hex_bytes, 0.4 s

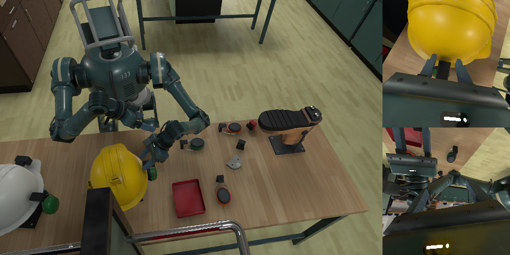R -143 733 591, 61 75 25, -56 19 81, 92. L -155 877 498, -61 76 -22, -35 -1 94, 46. Base. Camera 1087, 4 79 61, 100 -4 0

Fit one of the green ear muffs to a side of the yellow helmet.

80080080080080080029A7FD7FE800800800800FCC800800800
